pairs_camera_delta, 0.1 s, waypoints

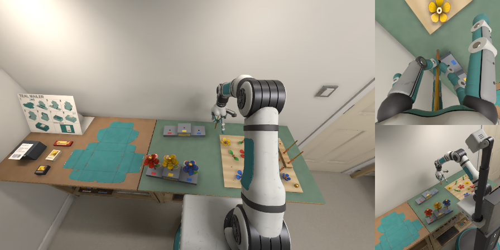R 204 -30 966, 0 64 77, -100 -5 4, 2, tips 0 -9 146, 97 -32 142, 6 7 146, -6 6 146, -97 -32 142. Base. Camera 894, 0 -64 -76

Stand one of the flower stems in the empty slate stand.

position x=-29 y=-2 z=+6 rotation rx=-0.4 ry=-0.2 rz=+0.1 grip=-2 thumb thumb_x=+0 thumb_y=+6 thumb_z=-4 index index_x=+0 index_y=+0 index_z=+0 middle middle_x=-2 middle_y=-5 middle_z=-3 ring ring_x=+3 ring_y=-3 ring_z=-3 little little_x=+0 little_y=+0 little_z=+0 | base forward=+0 left=+0 turn_left=+0.0
